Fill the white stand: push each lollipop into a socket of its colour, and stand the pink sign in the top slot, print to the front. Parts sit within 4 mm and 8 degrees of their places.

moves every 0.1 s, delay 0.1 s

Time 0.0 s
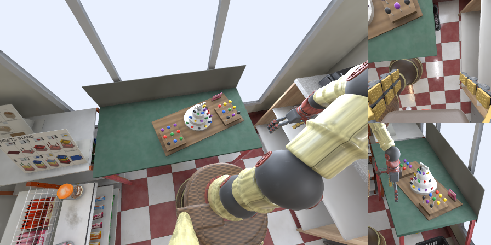C562 R637686337499600499599501511132e584542287

R499498499
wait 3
Re499504499
hold
Re498505498
Re497505498
R499498498e497507498
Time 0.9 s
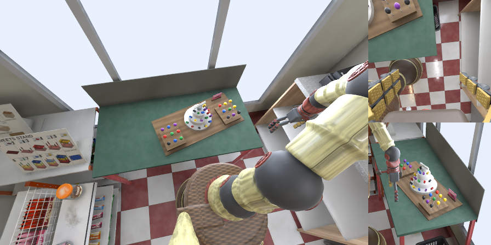C562 R637684337499600500599501511132e582541286

Re497507497
Re496508497
Re496509497
Re496509497
Re495510496
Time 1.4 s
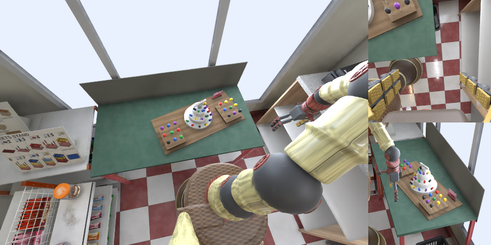C562 R637678337499600499599501511132e580538284

Re495511496
Re495511496
Re495511496
Re495511496
R498498498e496511496
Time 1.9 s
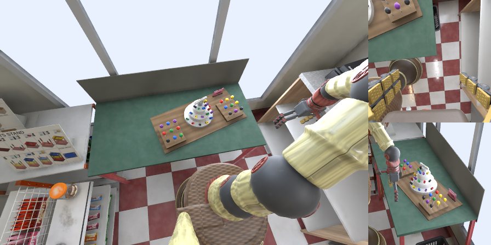C562 R637670337499600500599501511132e577536281

Re496511497
R499498499e496511497
Re496512497
Re496512497
Re496512497
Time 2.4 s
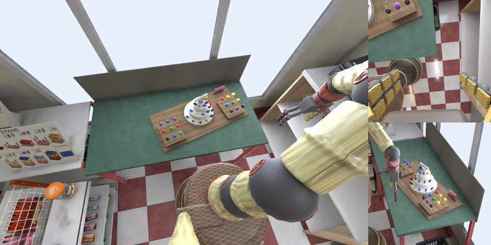C562 R637662337499600500599501511132e574533278

Re496512497
Re496512497
Re496512497
Re497512497
Re497511498
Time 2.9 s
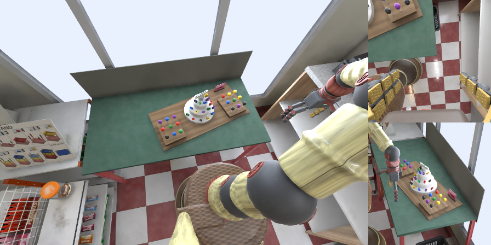C562 R637654337499600500599501511132e571532275

Re497510498
Re497510498
Re497510498
Re497510498
Re498510498
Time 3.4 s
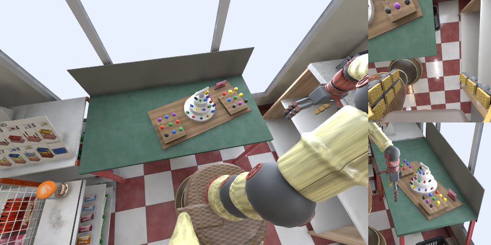C562 R637647337499600500599501511132e569530273

Re498510498
Re498510498
Re498510498
Re498510498
Re498510498
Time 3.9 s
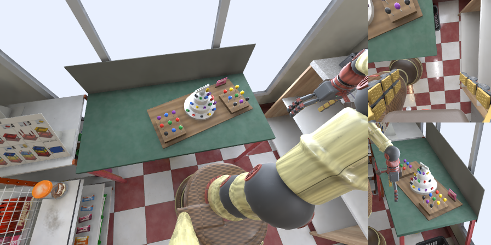C562 R637640337499600500599501511132e567529272

Re498510498
Re498510499
Re498510499
Re498510499
Re498510499
